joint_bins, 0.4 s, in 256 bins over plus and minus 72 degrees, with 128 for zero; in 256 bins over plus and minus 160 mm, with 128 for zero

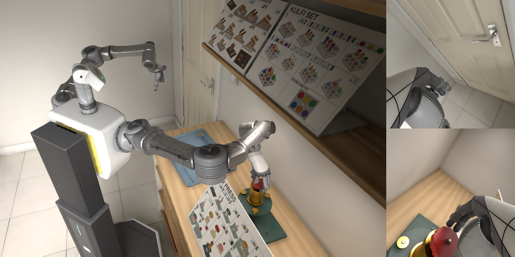R joints 101 126 -111 102 -109 103 -59, 267 -711 226, 0 1 -100, -66 -75 0, 63, tips 12 11 134, 26 90 135, 7 89 135, -11 46 62. L joints 97 47 -71 91 -112 93 -97, 661 82 318, 0 0 -100, -94 -35 0, 104, tips 9 10 133, 25 -112 135, 6 -113 135, -11 -113 131. Torso joints 754. Base. Camera -556 -848 1083, 70 40 -59, 49 -87 1

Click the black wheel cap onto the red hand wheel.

128 128 131 128 128 130 127 152 129 129 128 128 128 128 128 128 128 128 126 133 128 128 128 128 128 128 128 255 128 128 128 128 128 128 128 128 128 128 128 128 128 128 128 128
